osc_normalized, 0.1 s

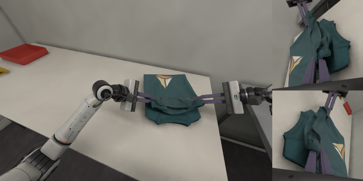R 494 -288 895, 36 74 -56, 77 10 63, 8. L 499 -80 895, 32 -76 -56, -76 15 -63, 8. Base. Head 0 45. Camera 151 0 1306, 71 0 -71, 0 -100 0

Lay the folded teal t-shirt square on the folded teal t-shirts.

[-0.012, 0.002, -0.002, 0.003, -0.032, -0.001, 0.92, -0.007, 0.005, -0.002, 0.000, -0.032, -0.003, 0.93, 0.000, 0.000, 0.000, 0.000, 0.000]
